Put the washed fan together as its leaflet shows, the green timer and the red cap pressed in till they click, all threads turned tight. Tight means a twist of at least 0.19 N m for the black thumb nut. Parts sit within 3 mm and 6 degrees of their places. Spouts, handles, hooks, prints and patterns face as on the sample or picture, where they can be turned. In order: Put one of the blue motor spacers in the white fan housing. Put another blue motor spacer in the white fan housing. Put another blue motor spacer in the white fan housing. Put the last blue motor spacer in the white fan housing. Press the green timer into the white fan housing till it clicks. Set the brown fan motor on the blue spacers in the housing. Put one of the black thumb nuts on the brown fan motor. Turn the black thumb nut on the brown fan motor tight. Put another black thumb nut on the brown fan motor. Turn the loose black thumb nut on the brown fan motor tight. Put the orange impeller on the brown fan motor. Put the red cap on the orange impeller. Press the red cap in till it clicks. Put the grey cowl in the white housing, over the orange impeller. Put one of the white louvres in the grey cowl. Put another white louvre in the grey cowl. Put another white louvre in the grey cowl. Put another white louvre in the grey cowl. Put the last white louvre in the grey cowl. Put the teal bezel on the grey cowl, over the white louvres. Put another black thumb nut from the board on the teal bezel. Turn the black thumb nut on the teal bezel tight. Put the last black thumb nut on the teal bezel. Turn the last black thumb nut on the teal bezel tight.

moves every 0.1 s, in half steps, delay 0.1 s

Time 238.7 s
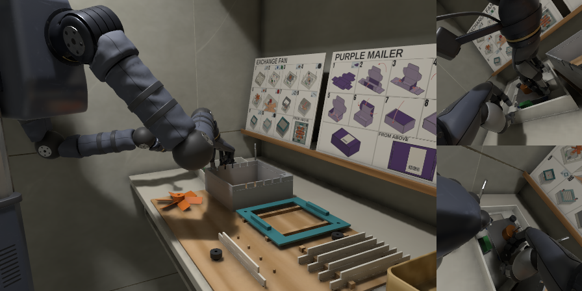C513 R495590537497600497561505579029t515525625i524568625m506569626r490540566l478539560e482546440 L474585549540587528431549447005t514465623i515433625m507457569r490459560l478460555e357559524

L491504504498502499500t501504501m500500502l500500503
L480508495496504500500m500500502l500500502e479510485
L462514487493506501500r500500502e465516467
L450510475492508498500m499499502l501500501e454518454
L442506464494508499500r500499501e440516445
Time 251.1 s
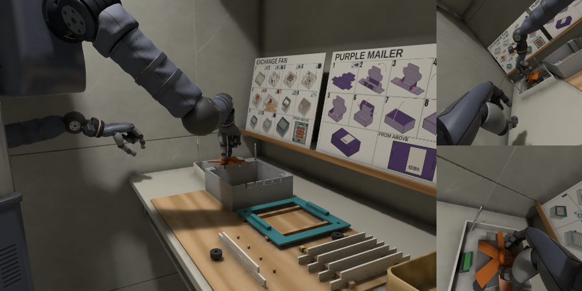C513 R502578552500600495521504598043t515518624i524575625m507576625r490541564l478539558e487529452 L426567536546585526426553458012t515472624i515435625m506456574r490460566l479460559e311545484

R501450480500508500500t500505500
R502468456500520500500t500501500i499500500m500499500
R504490430500534500500t500505499i499498499m500498499l500500499
R506498403500546500500t500502500i500499500m500499500l500501500
R507500383500554500500t500504500i500498500m500498500
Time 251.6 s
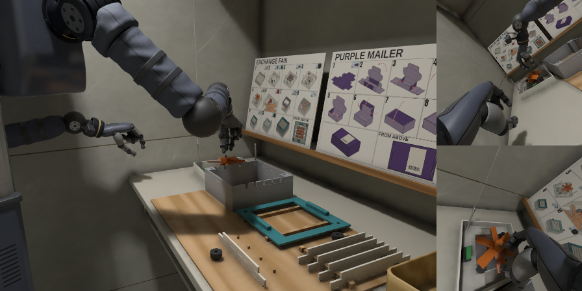C513 R503570541500600496540504592032t515523624i523571625m507571625r490540566l478539559e488528443 L426567536546585526426553458012t515472624i515435625m506456574r490460566l479460559e311545484

R506500376500560500500t500507499i500496500m500496500r500500498l501501498
R506500373500562500500t500499500i500501500m500501500r500500501l501500500
R506502373500560500500i500501500m500501500r500500501
R507502374498560499500
R507502374498560499500
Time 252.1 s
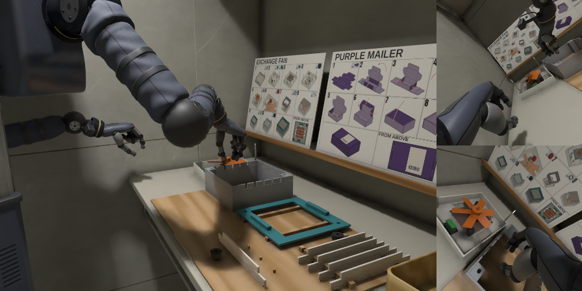C513 R505570506498600498583503556030t515525624i524570625m507570625r490540566l479539559e481527415 L426567536546585526426553458012t515472624i515435625m506456574r490460566l479460559e311545484

R507502374498560499500 Li501500500
R506502373498562499500
R506502373500562500500
R506502371500560500500e438484437 Li499500500
R506502371497562501500e436486445
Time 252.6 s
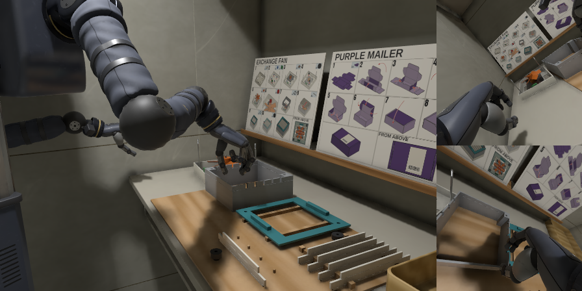C513 R507570471498600501600502501031t515524624i523570625m507570625r490540566l479539559e467523393 L426567536546585526426553458012t515472624i516434625m506456574r490460566l479460559e311545484

R506504371497562501500e429490455 L500498500
R506504371498562499500e425494462
R506504371498562499500e428496470
R506502373497560501500e430496478
R504502372497560501500e437498488
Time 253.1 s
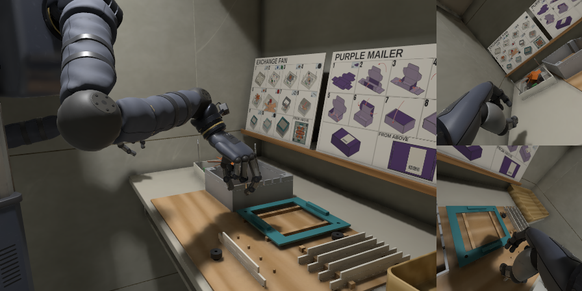C513 R509570437499600501584502446031t515524624i523570625m507570625r490540566l479539559e448520380 L426567536546585526426553458012t515472624i515434625m506456574r490460566l479460559e311545484

R505504370497562501500e444502492
R506504371498562499500e453506499
R506504373498562499500e465506503
R506502373497560501500e478506504
R505502375497560501500e490508506
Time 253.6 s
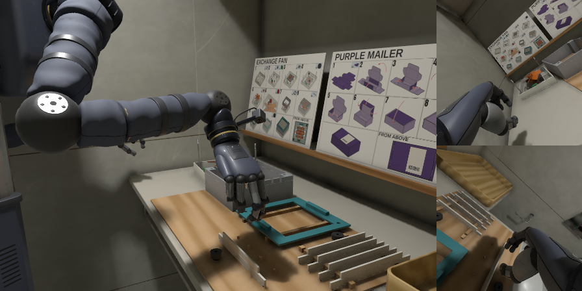C513 R510570401500600501541501409031t515524624i523570625m507570625r490540566l479539559e434520378 L426567536546585526426553458012t515472624i515434625m506456574r490460566l479460559e311545484

R504502381500558500500e501508507
R506504391500552500500e508508506
R505520415497540501500e513510509
R504538444497528501500e513512511
R501562471498514499500e508518515
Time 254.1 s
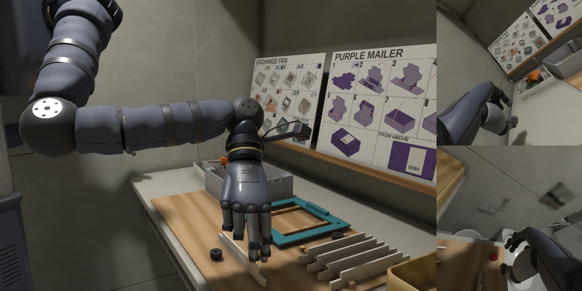C513 R512573373500600501495501400031t515524624i523570625m507570625r490540566l479539559e434522380 L426567536546585526426553458012t515472624i515434625m506456574r490460566l479460559e311545484

R500576491498506499500e504522520
R500564500e503518517
R499542502
R499520502
hold
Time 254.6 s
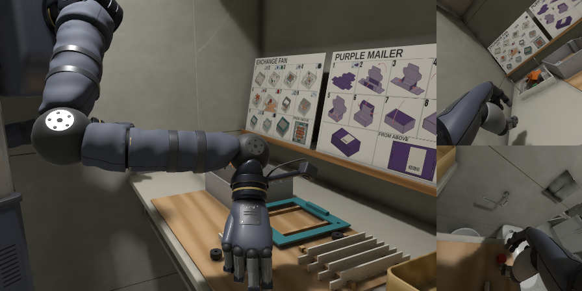C513 R512588370500600500490500400031t515524624i523570625m507570625r490540566l479539559e435527384 L426567536546585526426553458012t515472624i515434625m506456574r490460566l479460559e311545484

hold
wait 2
R498510499t500504500i500496500m500496500
R498520499500498500500
R498524499t500504500m500496500
R500522500t500504500i500496500m500496500
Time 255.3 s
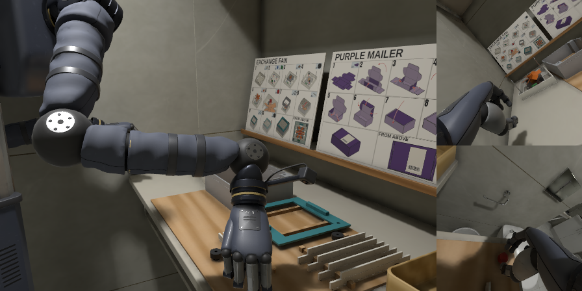C513 R512591370500600500491500400026t515526624i523567625m507567625r490540566l479539559e435527385 L426567536546585526426553458012t515472624i515434625m506456574r490460566l479460559e311545484

R500514500m500496500
Rt500503500i500496500m500496500
Rt500499500i500496500m500495500
Rt500502500i500499500m500499500
Rt501510497i499497499m499497498r500500498l500500499
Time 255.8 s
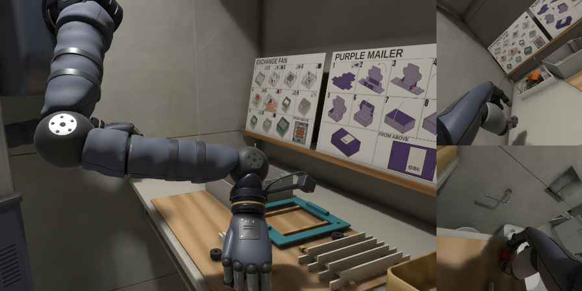C513 R512594370500600500491500400019t515529624i524563625m507562625r490540566l479539559e435528386 L426567536546585526426553458012t515472624i515434625m506456574r490460566l479460559e311545484

Rt501518495i499496498m499496497r500500497l500500497
Rt501517495i499494498m499494497
Ri499492497m500493497r500500497
R499496502i499491497m500492497r500500497l501501498
R500484500l501501498
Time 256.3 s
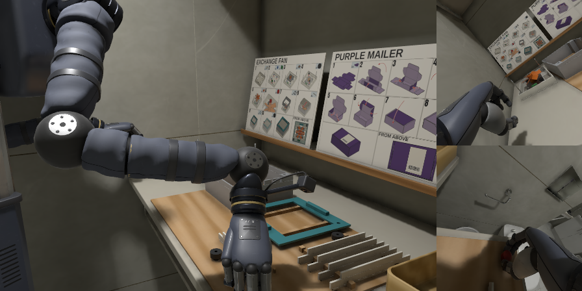C513 R512594370500600500491500400015t515532624i524564625m506562625r490540563l479539556e435528386 L426567536546585526426553458012t515472624i515434625m506456574r490460566l479460559e311545484

R500466500r500500497l501501498
R501434503l500500498e497480479
R499412506502498501500r500501497l500500498e497472474
R498420521500488500500e495476479
R497444546500478500500r500501498l500501498e491484487
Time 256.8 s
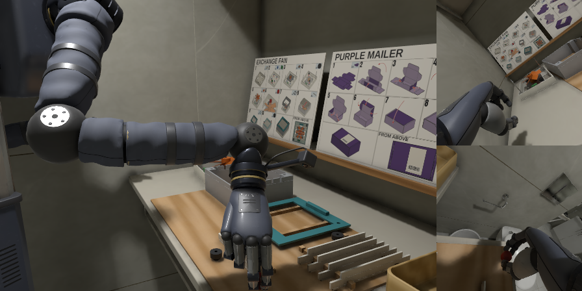C513 R512580371500600500492500400015t515532624i524563625m506562624r490540559l479540553e434524382 L426567536546585526426553458012t515472624i515434625m506456574r490460566l479460559e311545484

R495468576499464502500e489490490
R495488603499452502500e490492493
R493496617500444500500m500493498r500501499l500501499e496492494
R494496623502440501500e505492494
R494496624502440501500e518492496
